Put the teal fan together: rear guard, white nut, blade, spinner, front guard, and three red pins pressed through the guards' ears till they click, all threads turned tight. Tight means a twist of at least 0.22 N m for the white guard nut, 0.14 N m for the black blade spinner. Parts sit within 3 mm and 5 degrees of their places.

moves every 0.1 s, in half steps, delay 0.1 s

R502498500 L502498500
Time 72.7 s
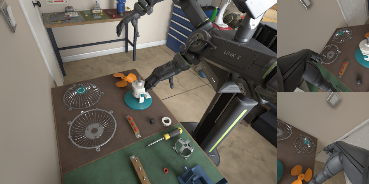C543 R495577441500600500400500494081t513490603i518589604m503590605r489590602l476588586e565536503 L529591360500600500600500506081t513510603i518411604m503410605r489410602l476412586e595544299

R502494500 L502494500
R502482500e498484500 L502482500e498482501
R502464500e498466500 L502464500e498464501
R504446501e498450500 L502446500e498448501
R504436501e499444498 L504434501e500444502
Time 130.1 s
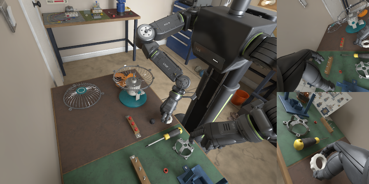C543 R550652370500600500438500422044t512510605i520566606m505566605r492534551l482533546e515576436 L559600311500600500597500475066t513500605i520422606m505422605r492466556l482467550e656559305

R501358502e486392505 L446496633500534500500
R499350506e494364509 L446496633502536500500
R488350516t501513499r500501498l500501499e503340521 L448496627502532500500e404452488
R476356531e500350549 L452496620502528500500e402454496
R450378553e489386594 L460494601500522502500e413460501
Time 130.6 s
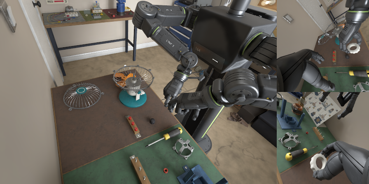C543 R549622371499600500438499422044t512509605i520566606m505566605r492535548l482534544e513551438 L547599338500600500588499452066t513500605i520422606m505422605r492466556l482467550e638550301

R427406577500496498500e477426632 L470494581500516502500e428470507
R414444588500476498500e469476667 L481496553
R414472588500452500500t502513498r499501499l500501499e475500681 L491498527502504500500
R422492580502426500500
R436500568502410500500
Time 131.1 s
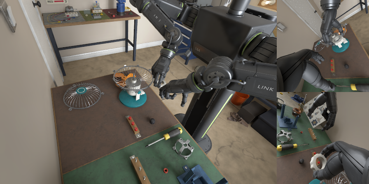C543 R533606387500600500452500412044t513509605i520566606m505566605r491535547l482535543e509537466 L542599351500600500583500444066t513500605i520422606m505422605r492466556l482467550e625544302

R447500555500404500500 L502498500
R452498544498408500500
R453498540498408501500e502544560
R453500542498402501500
R455502547500396500500
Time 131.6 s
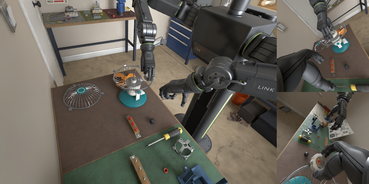C543 R521607398499600501518501402044t513509604i520566606m505566605r491536547l481536542e510538490 L542599350500600500583500444066t513500605i520422606m505422605r492466556l482467550e625544302

R455500549499392498500
R454498550499392498500e488550483
R452500552499392498500e487524462
R452500554500398500500e489498454
R452500552502408500500e491474446
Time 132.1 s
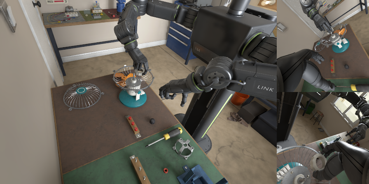C543 R510607409500600500582500442044t513509604i520566606m505566605r491536547l481536542e508552492 L542599351500600500583500444066t513500605i520422606m505422605r492466556l482467550e625544302

R461500542502432500500e495468455
R477498525t500513499e498472468
R493498513501484502500
hold
hold
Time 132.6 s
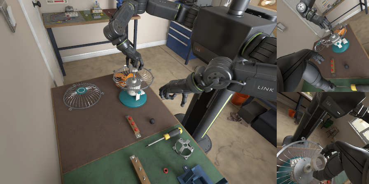C543 R504607415500600499597500476044t513509604i520566605m505566605r491536547l481536542e507548485 L542599350500600500583500444066t513500605i520422606m505422605r492466556l482467550e625544302

R502500500
hold
hold
R502500500 L502500500
R504500501
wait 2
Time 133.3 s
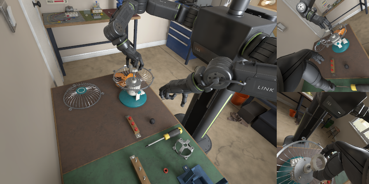C543 R504608415500600500597500476044t513509604i520566605m505566605r491536547l481536542e507547485 L542599350500600500583500444066t513500605i520422606m505422605r492466556l482467550e625544302

hold
R502524500500496498500e498500485
R504548499500494498500e496504476
R504568499500494500500
R504572499500496500500
R502560500
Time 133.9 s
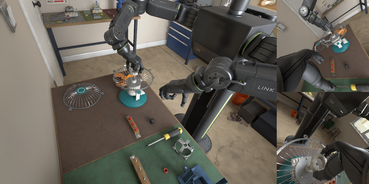C543 R504614414500600500598500479044t513509604i520566605m505566605r491536547l481536542e506548482 L542599350500600500583500444066t513500605i520422606m505422605r492466556l482467550e625544302

R501546502500498500500
R501530502
R501522502
R502518500
R502516500
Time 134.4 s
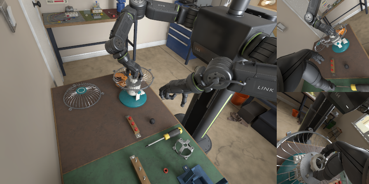C543 R504624414501600500598500480044t513509604i520566605m505566605r491536547l481536542e506554480 L542599350500600500583500444066t513500605i520422606m505422605r492466556l482467550e625544302

R502512500
hold
hold
R502500500500546500500t500516498i498492499m500494498e506492534
R500502500500590500500t501524496i498489498m500490497e512498569
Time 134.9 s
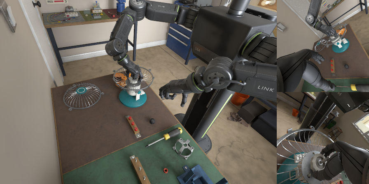C543 R504626414500600500598500480044t513509604i521566605m505565605r491536547l481536542e505555480 L542599350500600500583500444066t513500605i520422606m505422605r492466556l482467550e625544302

R500500502500624500500t501525496
R500500502500634502500t501526495i498488498m500490498 L501498502
R499500504500638502500e531484592
R498500501498636501500e528474569
R498500501496622499500e522466545
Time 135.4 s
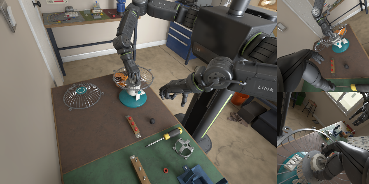C543 R504627414499600502554502416043t512510604i520566605m505565605r491536547l481536542e509552496 L542599350500600500583500444066t513500605i520422606m505422605r492466556l482467550e625544302

R501500502496606499500e515478524
R504502501497594497500e510516527
R503502503498602500500
R501502502500620502500
R497500503499634504500t505523496i499487498m500488497
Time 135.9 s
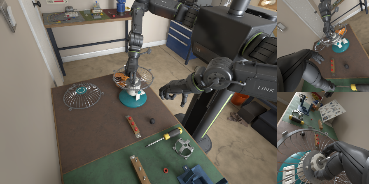C543 R504627415501600502476502403043t510511604i520566605m505566605r491536547l481536542e513551505 L541599350500600500583500444066t513500605i520422606m505422605r492466556l482467550e625544302

R497500503497640503500e474542446
R500500502497640503500e464508406
R504500501498638501500e462446356
R504500501502636500500e476384315
R501500502503638503500e499362298
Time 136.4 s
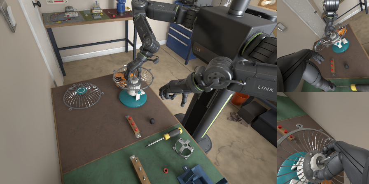C543 R504627415502600499406502467043t512511604i520566605m505566605r491536547l481536542e508556492 L542599351500600500583500444066t513500605i520422606m505422605r492466556l482467550e625544302

R501498504505640503500e523378308
R503498505505640503500e540408331
R503500505503638503500e545438361
R503500503502634500500t503520497i498489498m500491498e542462391
R503498503500598500500t501508500i499496500m500497500
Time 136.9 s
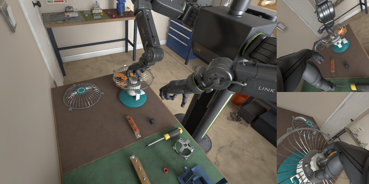C543 R504627415501600500422501562043t513510604i520566605m505565605r491536547l481536542e511533455 L542599350500600500583500444066t513500605i520422606m505422605r492466556l482467550e625544302

R502498500500554500500t499500500i500501500m500501500
Rt499499500i500501500m500501500
Rt500499500i500502500m500502500
Rt500498500i500502500m500502500
Rt500496500i500505500m500505500r500500501l500500501
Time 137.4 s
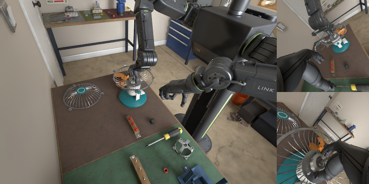C543 R504627415501600500455500589047t512508605i520568605m505567605r491536547l481536542e515531447 L542599350500600500583500444066t513500605i520422606m505422605r492466556l482467550e625544302

Rt500492500i500509500m500509500r500500503l500499503
Rt501494500r500499503l501498504
Rm500505500r500498505l501497504
R501500504500496500500r500499503l501499504
R501500504500460500500r500500503l500499503
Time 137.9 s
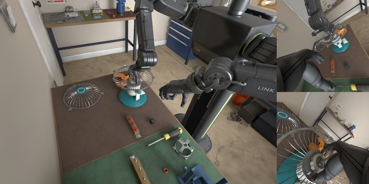C543 R504627415501600500455500589064t512501605i520577605m505577605r491535551l482533546e515531447 L542599350500600500583500444066t513500605i520422606m505422605r492466556l482467550e625544302

R501500502500416500500r500500502e508472510
R501498502500382500500l500500501e502472533
R501498502500368500500r500500502e494478558
R503498503498364500500t500501500l501500501e479500594
R504500501498364500500r500500501e465532633
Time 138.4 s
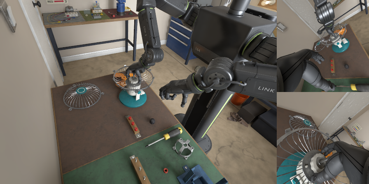C543 R504627415501600501413500550064t513500605i520578605m505577605r491534554l482533549e515527452 L542599350500600500583500444066t513500605i520422606m505422605r492466556l482467550e625544302

R504500501498364500500e462562670
R501500502498364500500e475584690
R499498504498364501500e496588689
R499498506498366501500e514580666
R499498506498368501500e523556623
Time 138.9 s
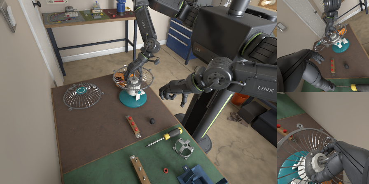C543 R505627415502600502412502452064t513501605i520578605m505577605r491534555l482533550e509538485 L541599350500600500583500444066t513500605i520422606m505422605r492466556l482467550e625544302

R499500504496372499500e520516567
R500500500494390499500e512470509
R497496497494414499500e504452476
R493494496496434501500e499476481
R495494497498442501500e496530509
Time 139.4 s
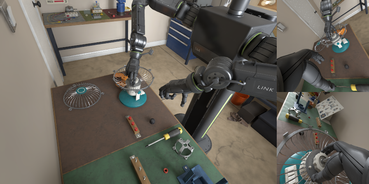C543 R505627416501600502481502402064t513501605i520578605m505577605r491534555l482533550e513540499 L541599350500600500583500444066t513500605i520422606m505422605r492466556l482467550e625544302

R499498498498438501500
R501500502498416500500
R501498504499390498500
R501498502499370498500
R502496499497364497500
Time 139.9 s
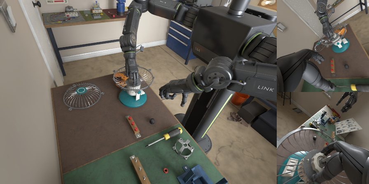C543 R504627415500600502535502406064t513501605i520578605m505577605r491534555l482533550e511552500 L542599351500600500583500444066t513500605i520422606m505422605r492466556l482467550e625544302

R505498497496362499500e470524398
R505498497498370500500t500502500i500497500m500497500
R502498499500404500500t500508500i500492500m500491500e484494414
R502498500500446500500t500511500i500488500m500488500
R501498502502478500500t500511500i500489500m500490500
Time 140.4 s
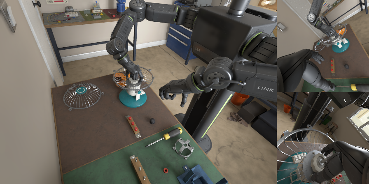C543 R504627415501600500597499474058t513504605i520574605m505574605r491534555l482533550e506558483 L541599350500600500583500444066t513500605i520422606m505422605r492466556l482467550e625544302

Rt500503500i500495500m500495500
Rt500503500i499499500m500499500
Rt500512499i499495500m500495499r500500498l500500498
Rt501521497i499491499m500491498
Rt501522496i499489498m500489497r500500498l501500498
Rt501523496i499487498m500487497r500500498l501500498
